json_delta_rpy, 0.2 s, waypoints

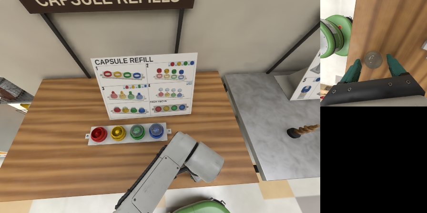R 501 60 26, 0 0 -100, 96 29 0, 74. Base. Head -15 62. Camera 505 178 607, 45 -12 -88, -26 -97 0

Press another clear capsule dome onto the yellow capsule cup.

{"arm": {"position": {"x": 0.1, "y": 0.1, "z": -9.3}, "rotation": {"roll": 0.0, "pitch": -0.1, "yaw": 0.0}, "grip": 0.46}, "base": {"forward": -0.1, "left": 0.0, "turn_left": 0.0}, "head": {"pan": 0.0, "tilt": -0.1}}
